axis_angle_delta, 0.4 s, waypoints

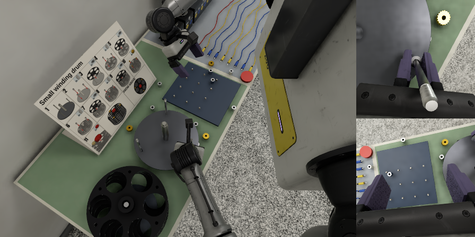R 212 -319 247, -58 33 -74, 50 87 0, 94. L 209 -74 67, -11 -48 -87, -97 22 0, 16. Base. Camera 243 225 880, 1 -46 -89, -100 -1 -1

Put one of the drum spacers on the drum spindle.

right position: 0.0 0.0 -0.1; rotation: 0.06 -0.90 0.43 0.6
left position: 0.0 0.0 -0.8; rotation: 0.51 -0.76 0.39 0.1; gripper: 2.7
base: 0.0 0.0 0.0
